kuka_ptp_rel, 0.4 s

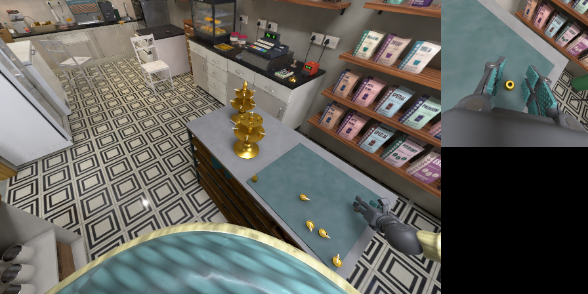R joints 125 64 7 125 -12 43 125, 646 -440 930, 78 1 -62, 1 -100 0, 42. Torso joints 796. Base. Camera 124 29 1642, 62 26 -74, 39 -92 0

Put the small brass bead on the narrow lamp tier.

PTP_REL {A1 -1.32, A2 0.03, A3 0.79, A4 -0.54, A5 -0.52, A6 0.07, A7 0.33}
